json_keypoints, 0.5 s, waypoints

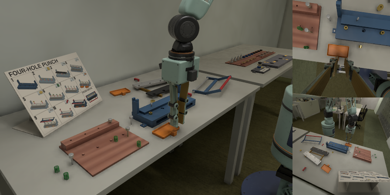R 563 -366 63, 1 0 -100, -100 0 -1, 27. Base. Camera 1210 103 486, -66 -65 -39, -70 71 0
{"arm": {"points": [561.8, -365.7, 183.0, 586.2, -366.0, 63.1, 539.0, -365.9, 62.8]}, "base": [0.0, 0.0, 0.000]}

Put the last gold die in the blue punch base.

{"arm": {"points": [478.5, -429.4, 182.8, 503.9, -429.3, 62.9, 453.6, -428.7, 62.8]}, "base": [-0.1, 0.1, 0.000]}
